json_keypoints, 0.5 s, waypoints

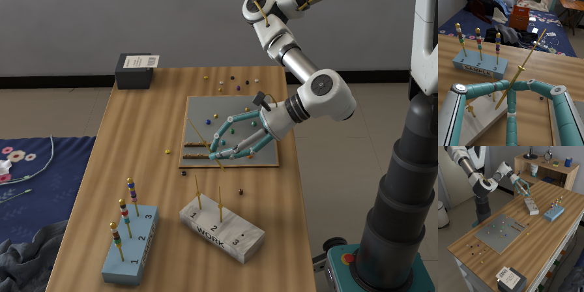R 513 24 988, 83 -6 -55, -27 -91 -31, 2, tips 0 -9 200, 5 5 199, -6 5 198. Base. Camera 552 836 1729, -4 -75 -66, -100 9 -4
{"arm": {"points": [413.5, 31.4, 1054.5, 516.2, 34.3, 991.5, 510.1, 13.9, 984.5], "thumb": [0.0, -9.0, 199.8], "index": [4.7, 4.5, 198.8], "middle": [-5.5, 4.6, 198.5]}, "base": [0.0, 0.0, 0.000]}

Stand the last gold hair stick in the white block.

{"arm": {"points": [370.3, 103.3, 1026.4, 479.3, 143.3, 994.3, 484.3, 123.9, 993.6], "thumb": [0.0, -0.9, 196.8], "index": [-0.4, -1.3, 195.9], "middle": [-0.2, 0.1, 196.0]}}
